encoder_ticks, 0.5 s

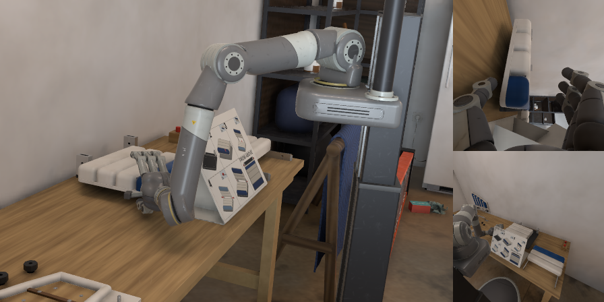R joints -38 90 7 75 130 -116 28, 600 142 104, 59 -81 -6, -2 -8 100, 126, tips 0 -76 176, 30 73 178, 0 73 178, -30 74 178. Torso joints 902. Base. Camera 137 1715 679, 13 -95 -28, -99 -15 7
1611,3075,2131,2905,3527,728,2368,126,0,-76,176,30,73,178,0,73,178,-30,74,178,902,0,0,2048

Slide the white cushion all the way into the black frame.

1692,3022,2226,2883,3445,808,2221,103,0,-65,176,30,62,178,0,61,178,-30,64,178,904,0,0,2048
